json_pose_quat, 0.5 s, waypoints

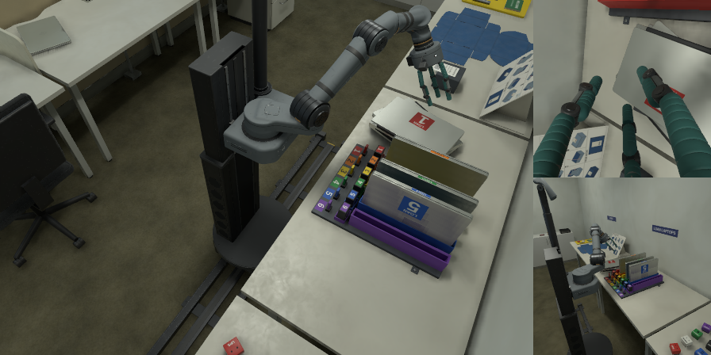R 543 458 252, 58 -12 -80, -54 -79 -28, 60. Base. Camera 583 -812 1192, -32 52 -79, 85 53 0
{"arm": {"position": [0.543, 0.458, 0.252], "rotation": [0.044, -0.894, 0.320, -0.310], "gripper": 0.060}, "base": [0.000, 0.000, 0.000]}

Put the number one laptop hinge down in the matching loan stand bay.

{"arm": {"position": [0.675, 0.444, 0.142], "rotation": [0.067, -0.860, 0.328, -0.384]}}
